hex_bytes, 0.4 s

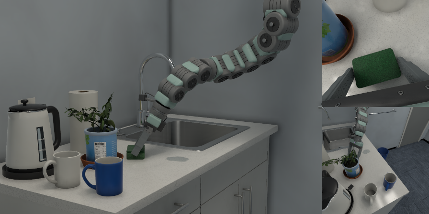R -90 419 1628, -51 86 3, 5 0 100, 99. Base. Camera 1360, 0 16 99, 100 0 0

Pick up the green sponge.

7FF7F684480080080019A800800800
